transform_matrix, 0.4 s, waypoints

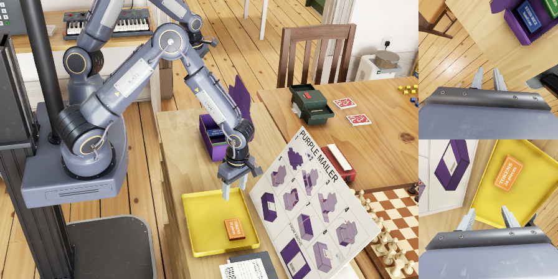R 489 -271 846, 0 0 -100, -87 -49 0, 61. L 495 307 943, 17 1 -98, -67 -73 -13, 22. Base. Camera 190 -1141 1764, 19 76 -62, 98 -21 3
right matrix: 0.491 -0.871 -0.001 0.489 -0.871 -0.491 -0.003 -0.271 0.002 0.003 -1.000 0.846; gripper: 0.061
left matrix: 0.719 -0.673 0.174 0.495 -0.684 -0.729 0.008 0.307 0.122 -0.125 -0.985 0.943; gripper: 0.022
base: 0.000 0.000 0.000

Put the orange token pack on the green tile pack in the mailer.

right matrix: 0.051 -0.999 -0.005 0.473 -0.999 -0.051 0.001 -0.349 -0.001 0.005 -1.000 0.833
left matrix: 0.719 -0.673 0.174 0.495 -0.684 -0.729 0.009 0.307 0.121 -0.125 -0.985 0.943
